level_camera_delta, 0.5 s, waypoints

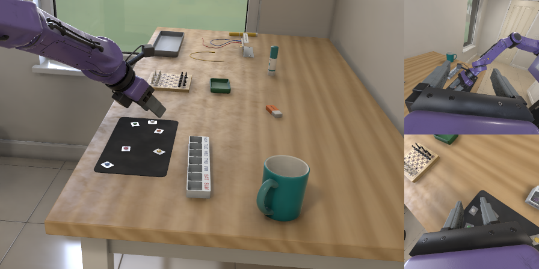R -96 456 1035, 49 72 49, 70 0 -71, 40. L -216 198 1159, 34 7 -94, -94 2 -34, 94. Camera 499, 2 45 89, 100 -6 0

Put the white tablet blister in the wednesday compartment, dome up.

R500516500500500500476 L500500500
